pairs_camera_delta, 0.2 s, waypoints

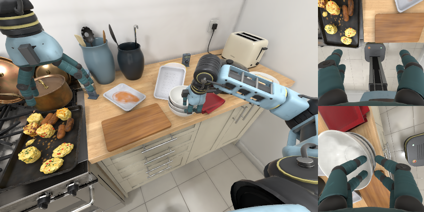R 134 3 572, -2 48 88, 10 88 -47, 15, tips 19 -16 131, 19 15 131, -19 15 131, -19 -15 131. L -248 -42 338, 0 71 71, 91 -29 29, 112, tips 19 66 131, 19 -66 131, -19 -66 131, -19 66 131. Camera 518, 0 -70 -71

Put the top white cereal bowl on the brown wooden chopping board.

R: position x=-1 y=+0 z=-1 grip=-8 thumb thumb_x=+0 thumb_y=+4 thumb_z=+0 index index_x=+0 index_y=-5 index_z=+0 middle middle_x=+0 middle_y=-5 middle_z=+0 ring ring_x=+0 ring_y=+5 ring_z=+0 | L: position x=+0 y=+0 z=+0 rotation rx=+0.1 ry=+0.0 rz=+0.0
